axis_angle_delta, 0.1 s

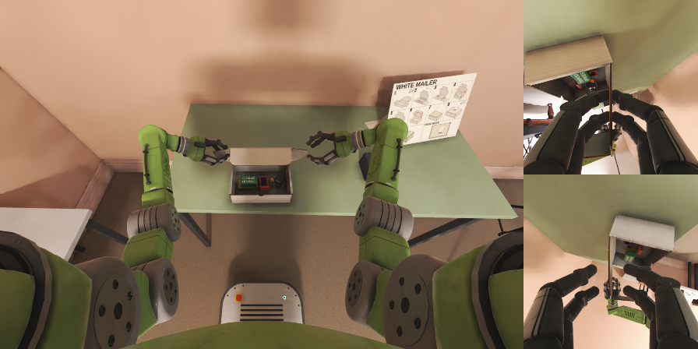R 598 -192 201, 19 79 -58, -95 0 -31, 37, tips 18 -27 146, 18 26 147, -18 26 146, -18 -26 146. L 608 148 163, 19 -79 -59, 95 0 32, 0, tips 18 6 146, 18 -6 146, -18 -4 146, -18 7 146. Base. Head 0 57. Camera 103 0 809, 54 0 -84, 0 -100 0

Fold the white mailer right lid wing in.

right position: 0.2 1.3 -0.9; rotation: 0.05 -1.00 0.00 0.4; gripper: 2.8; thumb: 0.0 0.4 0.0; index: 0.0 -0.5 0.0; middle: 0.0 -0.5 0.0; ring: 0.0 0.4 0.0
left position: 0.0 0.0 -0.1; thumb: 0.0 -2.2 -1.4; index: 0.0 3.6 -2.6; middle: 0.0 3.6 -2.6; ring: 0.0 -3.5 -2.3
base: 0.0 0.0 0.0
